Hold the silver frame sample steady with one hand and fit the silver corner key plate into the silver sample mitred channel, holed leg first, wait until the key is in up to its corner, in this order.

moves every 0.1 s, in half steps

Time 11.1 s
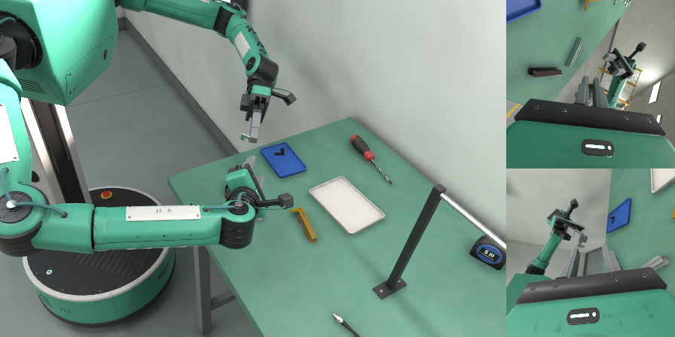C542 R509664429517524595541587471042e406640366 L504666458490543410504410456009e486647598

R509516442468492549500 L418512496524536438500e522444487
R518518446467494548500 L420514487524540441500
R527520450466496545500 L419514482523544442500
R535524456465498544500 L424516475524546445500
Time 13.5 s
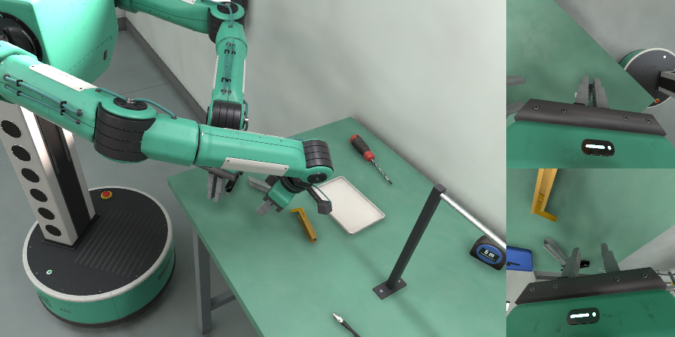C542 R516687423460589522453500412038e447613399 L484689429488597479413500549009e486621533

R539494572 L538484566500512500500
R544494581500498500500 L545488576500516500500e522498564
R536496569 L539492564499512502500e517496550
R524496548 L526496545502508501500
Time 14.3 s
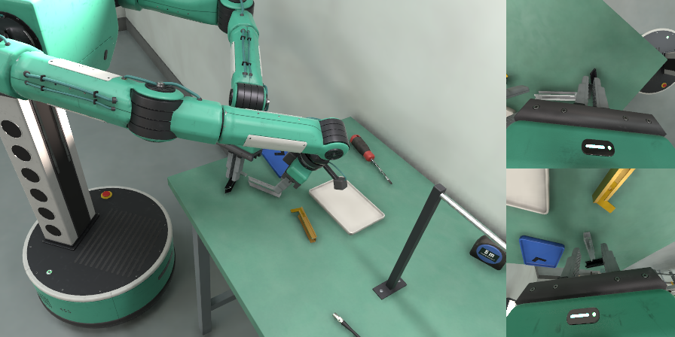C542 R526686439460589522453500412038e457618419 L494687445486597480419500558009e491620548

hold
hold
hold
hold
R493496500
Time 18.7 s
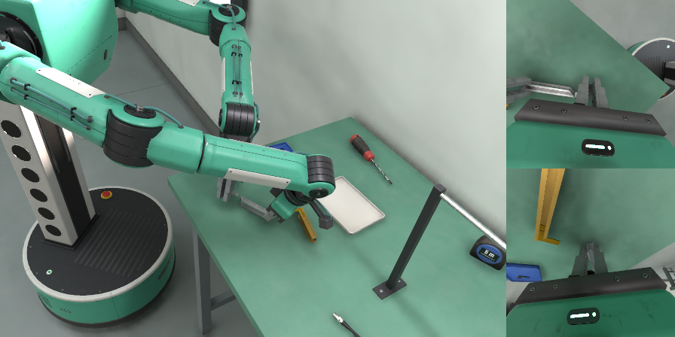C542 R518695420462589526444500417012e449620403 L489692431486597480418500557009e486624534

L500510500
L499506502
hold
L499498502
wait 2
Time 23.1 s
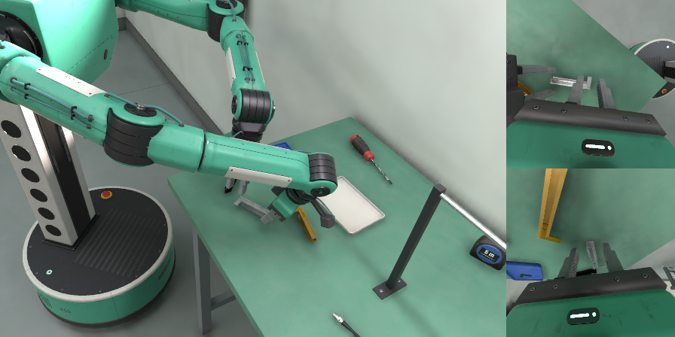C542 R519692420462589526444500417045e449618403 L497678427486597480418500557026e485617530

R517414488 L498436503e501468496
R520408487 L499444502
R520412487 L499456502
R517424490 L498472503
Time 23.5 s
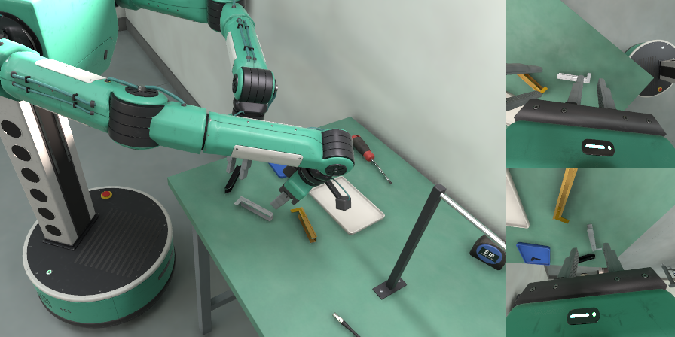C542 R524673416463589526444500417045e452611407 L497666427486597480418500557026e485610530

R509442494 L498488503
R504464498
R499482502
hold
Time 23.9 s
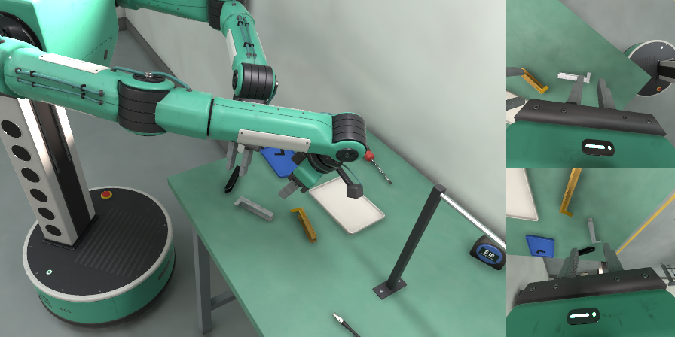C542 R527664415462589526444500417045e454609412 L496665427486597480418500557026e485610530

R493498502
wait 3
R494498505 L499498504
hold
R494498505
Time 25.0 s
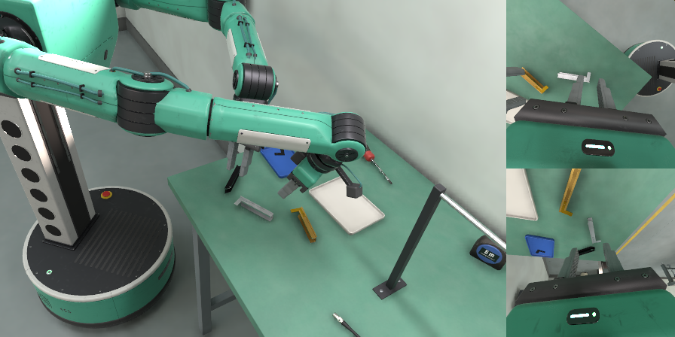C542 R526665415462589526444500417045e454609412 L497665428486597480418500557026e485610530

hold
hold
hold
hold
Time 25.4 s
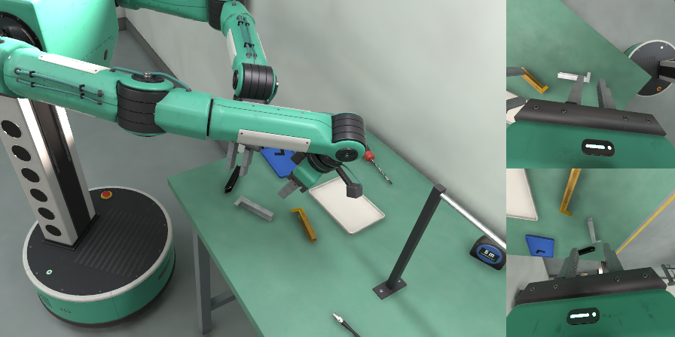C542 R526665415462589526444500417045e454609412 L497665428486597480418500557026e485610530

hold
hold
hold
hold
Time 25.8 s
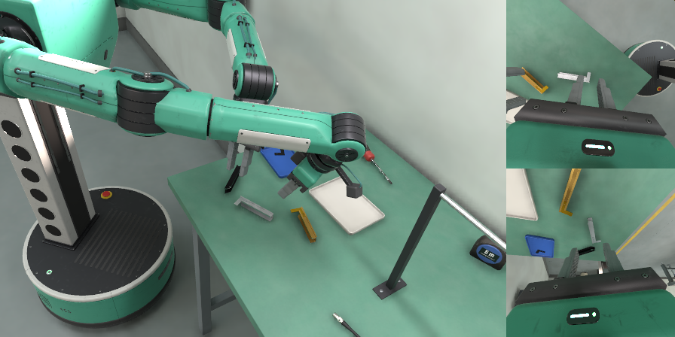C542 R526665415462589526444500417045e454609412 L497665428486597480418500557026e485610530

hold
hold
hold
hold
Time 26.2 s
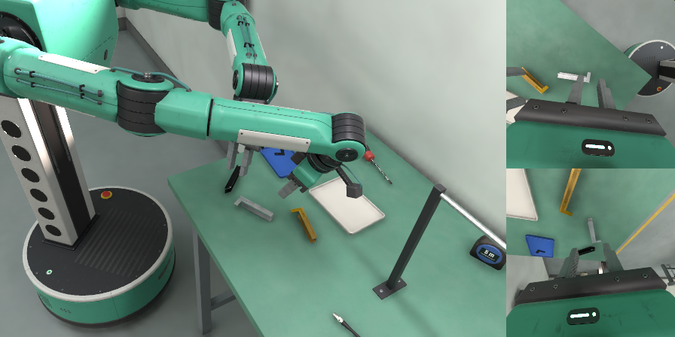C542 R526665415462589526444500417045e454609412 L497665428486597480418500557026e485610530

done
